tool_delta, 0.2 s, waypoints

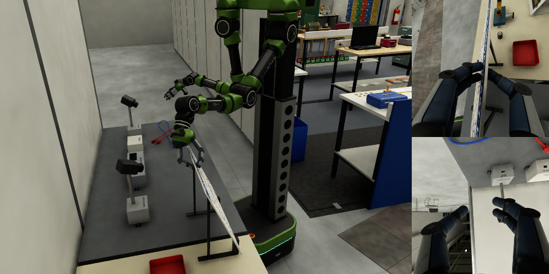R -299 668 2133, -81 57 -15, 18 0 -98, 44, tips 0 -31 145, 12 29 147, -12 29 147. L -52 574 996, 43 66 -62, -90 36 -25, 2, tips 0 16 143, 12 -3 144, -12 -4 145. Base. Camera 899, -1 42 91, 100 3 0

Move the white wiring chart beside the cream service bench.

R500500500500500501499t500501500i500501500m500501500 L500499502499500499534t500517502i500481502m500482502
